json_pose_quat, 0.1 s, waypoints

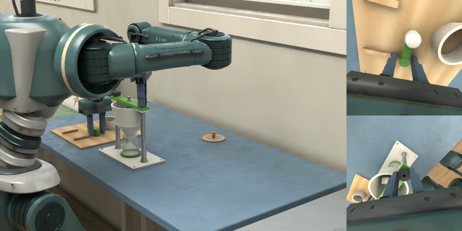R 357 -79 202, 0 -1 -100, -83 -56 0, 26. L 433 223 25, 0 -1 -100, 97 -23 1, 33. Base. Camera -858 -1261 658, 72 63 -28, 65 -76 -1
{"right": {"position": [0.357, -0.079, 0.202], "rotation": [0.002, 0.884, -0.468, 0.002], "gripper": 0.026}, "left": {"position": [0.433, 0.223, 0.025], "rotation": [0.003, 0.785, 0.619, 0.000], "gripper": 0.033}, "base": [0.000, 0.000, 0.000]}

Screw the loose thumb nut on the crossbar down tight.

{"right": {"position": [0.357, -0.081, 0.202], "rotation": [-0.002, 0.806, -0.591, 0.002], "gripper": 0.000}, "left": {"position": [0.433, 0.223, 0.026], "rotation": [0.003, 0.782, 0.623, -0.001]}}
